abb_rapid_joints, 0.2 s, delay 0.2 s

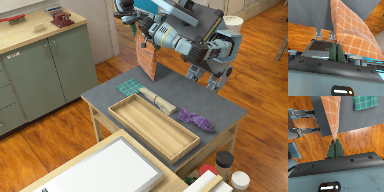R joints 141 55 -65 114 125 -107 -18, 393 -224 1086, 0 26 -97, 100 0 0, 2. L joints 142 13 -78 84 -43 101 86, 395 -16 1067, -46 -17 -87, 7 -99 15, 3. Torso joints 308. Base. Camera 1408 1125 1890, -48 -62 -62, -76 65 -6
T_ROB_R: MoveAbsJ [141.3,54.9,-64.6,114.0,124.5,-106.5,-18.1], vmax, fine, tool0;
T_ROB_R: g_MoveTo 2.1;
T_ROB_L: MoveAbsJ [141.7,12.6,-78.3,84.4,-43.2,101.5,85.6], vmax, fine, tool0;
T_ROB_L: g_MoveTo 2.8;
Set_torso [307.8];
Set_base [0.0,0.0,0.0];

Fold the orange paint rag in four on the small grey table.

T_ROB_R: MoveAbsJ [144.6,56.8,-63.8,116.5,129.4,-106.2,-15.2], vmax, fine, tool0;
T_ROB_R: g_MoveTo 4.6;
T_ROB_L: MoveAbsJ [142.7,13.2,-76.8,87.6,-39.3,101.1,89.6], vmax, fine, tool0;
T_ROB_L: g_MoveTo 4.8;
